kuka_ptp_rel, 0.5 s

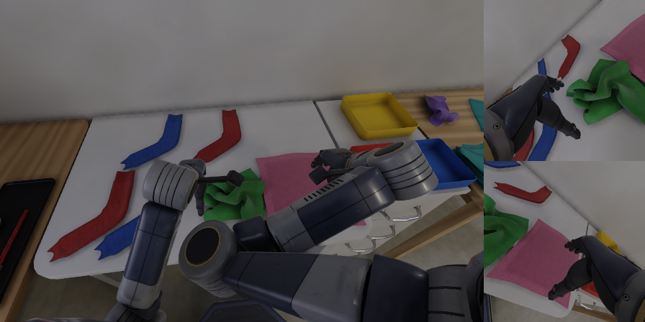R joints -56 62 86 134 -36 -97 -64, 389 -235 903, 0 0 -100, 100 0 0, 96, tips 15 -12 123, 21 106 124, 4 106 125, -13 107 122, -28 104 102. L joints -19 16 -11 119 -15 -102 23, 423 68 863, 0 0 -100, -100 0 0, 96, tips 15 12 123, 21 -106 124, 4 -106 125, -13 -107 122, -28 -104 102. Torso joints 517. Base. Head -6 52. Camera 109 -7 1371, 62 -6 -78, -10 -100 0

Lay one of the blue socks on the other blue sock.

R: PTP_REL {A1 0.14, A2 0.00, A3 0.06, A4 0.20, A5 0.12, A6 -0.21, A7 -0.22}
L: PTP_REL {A1 -0.13, A2 -0.02, A3 -0.11, A4 0.15, A5 -0.17, A6 -0.13, A7 0.12}
SET_base({forward 59.1, left 112.3, turn_left 7.61})
